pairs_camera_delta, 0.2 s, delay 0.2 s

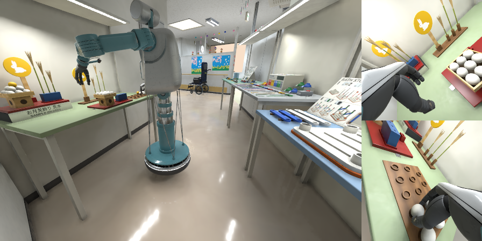R -444 -338 1591, 2 93 37, -99 8 -15, 18, tips 15 24 124, 15 71 126, 6 43 74. L -683 -267 933, 2 93 37, 93 12 -34, 56, tips 15 -11 124, 21 -82 125, 4 -82 125. Base. Camera 1036, -1 -93 -37

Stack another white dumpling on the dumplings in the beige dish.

R: position x=+0 y=-4 z=-2 grip=-16 thumb thumb_x=+1 thumb_y=+7 thumb_z=-2 index index_x=+1 index_y=-7 index_z=-2 middle middle_x=+0 middle_y=+0 middle_z=-3 | L: position x=+0 y=+0 z=+0 grip=+1 thumb thumb_x=+0 thumb_y=+1 thumb_z=+0 index index_x=+0 index_y=+0 index_z=+0 middle middle_x=+0 middle_y=+0 middle_z=+0 | base forward=+0 left=+0 turn_left=+0.0
